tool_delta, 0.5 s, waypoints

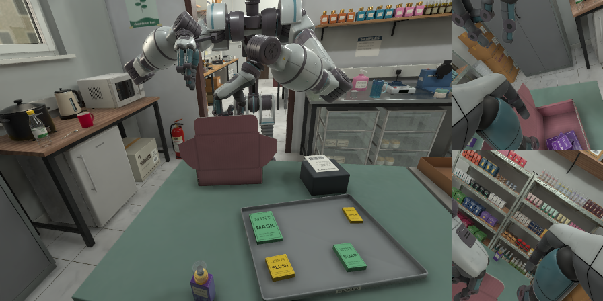R -125 108 730, -1 93 -37, -4 -37 -93, 16, tips 21 33 153, 23 83 155, 9 54 93. L -5 249 726, -1 100 0, 95 1 32, 22, tips 21 -29 153, 22 -88 155, 9 -55 93. Base. Camera 479, -3 45 89, 100 7 0

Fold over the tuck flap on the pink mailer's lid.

R501500500500500500499t500500500i500500500m500500500 L458586479513482558498t500498500i500501501m500500500
